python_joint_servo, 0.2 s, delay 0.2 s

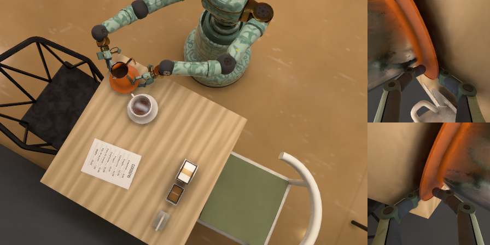R joints 80 46 -21 63 89 -76 -72, 620 -299 18, 62 60 -50, 0 64 77, 7, tips 0 -10 97, 0 9 97. L joints 107 -2 -81 60 61 -41 -1, 619 -181 18, 61 -61 -50, 0 64 -77, 7, tips 0 9 97, 0 -8 97. Torso joints 67. Camera 853 188 1169, -16 -9 -98, -47 88 0
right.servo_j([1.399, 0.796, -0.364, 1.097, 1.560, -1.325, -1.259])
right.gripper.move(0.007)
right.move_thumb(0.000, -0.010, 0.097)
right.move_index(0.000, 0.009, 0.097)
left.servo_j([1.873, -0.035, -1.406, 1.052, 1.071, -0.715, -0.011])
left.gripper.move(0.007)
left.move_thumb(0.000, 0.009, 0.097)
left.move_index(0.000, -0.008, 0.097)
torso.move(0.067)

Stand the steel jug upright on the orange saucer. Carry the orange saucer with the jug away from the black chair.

right.servo_j([1.398, 0.797, -0.363, 1.099, 1.561, -1.325, -1.258])
right.gripper.move(0.000)
right.move_thumb(0.000, -0.007, 0.096)
right.move_index(0.000, 0.002, 0.097)
left.servo_j([1.875, -0.039, -1.405, 1.046, 1.074, -0.715, -0.015])
left.gripper.move(0.000)
left.move_thumb(0.000, -0.001, 0.093)
left.move_index(0.000, 0.005, 0.091)
